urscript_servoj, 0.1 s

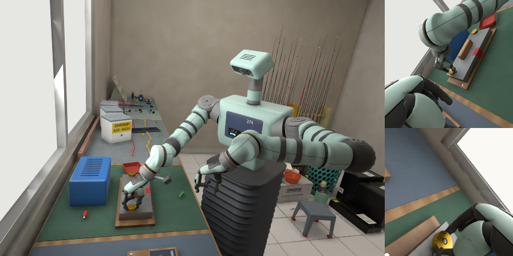R joints 58 12 -27 75 38 -111 92, 631 -90 55, 0 0 -100, 93 -36 0, 12, tips 13 22 104, 13 56 105, 5 38 53. L joints 86 68 -71 110 107 -58 21, 510 123 178, 0 0 -100, -55 83 0, 27, tips 13 -12 105, 13 -66 105, 5 -36 62. Torso joints 220. Base. Camera 1046 482 569, -74 -61 -29, -66 74 12
servoj([1.0109, 0.2066, -0.4686, 1.3142, 0.6710, -1.9404, 1.6080]) # right
rq_move(216) # right
set_thumb([0.013, 0.022, 0.104]) # right
set_index([0.013, 0.056, 0.105]) # right
set_middle([0.005, 0.038, 0.053]) # right
servoj([1.5036, 1.1875, -1.2394, 1.9120, 1.8638, -1.0174, 0.3583]) # left
rq_move(170) # left
set_thumb([0.013, -0.012, 0.105]) # left
set_index([0.013, -0.066, 0.105]) # left
set_middle([0.005, -0.036, 0.062]) # left
set_torso([0.220])
set_base([0.000, 0.000, 0.0000])

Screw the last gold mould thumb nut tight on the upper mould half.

servoj([1.0445, 0.1979, -0.4984, 1.2717, 0.6922, -2.0134, 1.7649]) # right
rq_move(254) # right
set_thumb([0.016, 0.052, 0.092]) # right
set_index([0.018, 0.029, 0.093]) # right
set_middle([0.005, 0.038, 0.052]) # right
servoj([1.5042, 1.1882, -1.2389, 1.9119, 1.8652, -1.0179, 0.3576]) # left
rq_move(168) # left
set_thumb([0.013, -0.011, 0.105]) # left
set_middle([0.005, -0.036, 0.063]) # left
set_base([0.000, 0.000, -0.0003])
